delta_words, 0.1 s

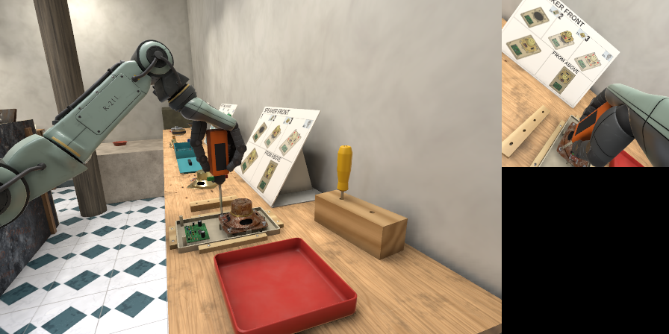R -85 158 628, 1 100 1, 93 -1 36, 36, tips 20 27 148, 27 81 150, 4 82 150, -16 75 145. Base. Camera 310, -1 26 97, 100 4 0

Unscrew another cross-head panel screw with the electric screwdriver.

R down 11 near 1 tipaway 0 close 15t503538487i500477492m501486495r500500500 B500500500
